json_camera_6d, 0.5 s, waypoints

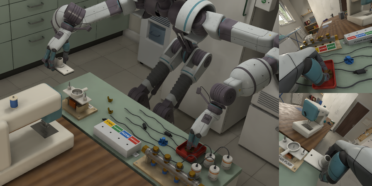R -386 -136 2044, -12 84 54, -64 35 -69, 52, tips 22 22 153, 29 94 155, 6 94 155. L 220 218 1838, -26 76 59, 43 -46 78, 1, tips 22 -43 152, 24 -74 155, 9 -56 79. Base. Camera 1211, 10 -83 -55
{"right": {"position": [-0.386, -0.136, 2.044], "rotation": [0.763, 0.423, -0.490, -0.636, 0.350, -0.688], "gripper": 0.052, "thumb": [0.022, 0.022, 0.153], "index": [0.029, 0.094, 0.155], "middle": [0.006, 0.094, 0.155]}, "left": {"position": [0.220, 0.218, 1.838], "rotation": [-0.866, -0.456, 0.206, 0.426, -0.458, 0.780], "gripper": 0.001, "thumb": [0.022, -0.043, 0.152], "index": [0.024, -0.074, 0.155], "middle": [0.009, -0.056, 0.079]}, "base": [0.000, 0.000, 0.000]}

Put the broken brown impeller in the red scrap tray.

{"right": {"position": [-0.386, -0.136, 2.044], "rotation": [0.763, 0.422, -0.490, -0.636, 0.350, -0.688], "gripper": 0.038, "thumb": [0.023, 0.046, 0.148], "index": [0.030, 0.079, 0.151], "middle": [0.007, 0.085, 0.153]}, "left": {"position": [0.221, 0.217, 1.837], "rotation": [-0.866, -0.456, 0.205, 0.426, -0.458, 0.780], "gripper": 0.004, "thumb": [0.022, -0.041, 0.153], "index": [0.024, -0.077, 0.155], "middle": [0.009, -0.056, 0.079]}, "base": [0.000, 0.000, 0.000]}
